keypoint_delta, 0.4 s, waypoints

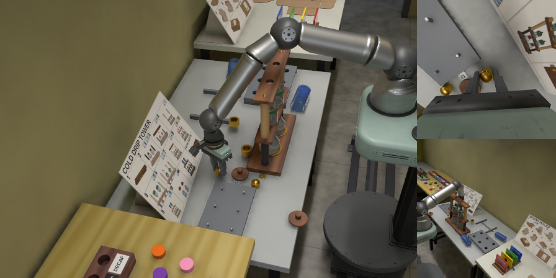R -61 1184 1135, 6 100 -6, -68 8 73, 31. Camera 1217, -6 67 74, 100 8 0

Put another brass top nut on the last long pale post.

R515378544482503532517497479
